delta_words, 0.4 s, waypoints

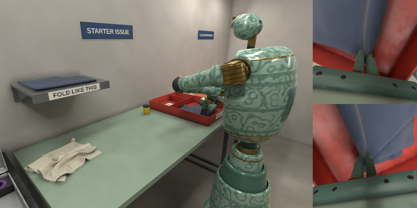R 468 507 1396, -27 94 23, -70 -35 62, 8. L 325 508 1223, -25 94 23, 70 34 -63, 7. Base. Camera 554, 0 32 95, 100 1 0

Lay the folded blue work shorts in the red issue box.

R right 2 tipright 1 open 10 L near 3 tipnear 1 open 31 B500500500
